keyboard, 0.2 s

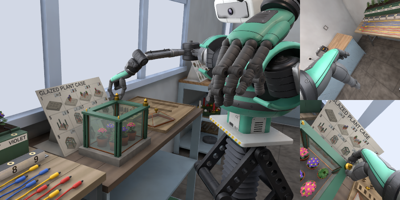R -142 341 1280, 0 100 0, -97 0 26, 17, tips 15 31 124, 24 64 125, 6 62 124, -10 42 56, -22 41 51. L 151 99 438, 0 100 -1, 82 0 58, 96, tips 15 12 123, 21 -106 124, 4 -106 125, -13 -107 122, -28 -104 102. Base. Camera 550, 1 26 96, 100 -5 0

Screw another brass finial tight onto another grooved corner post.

R> e25 x15 thumb 1 1 0 little 0 1 -1
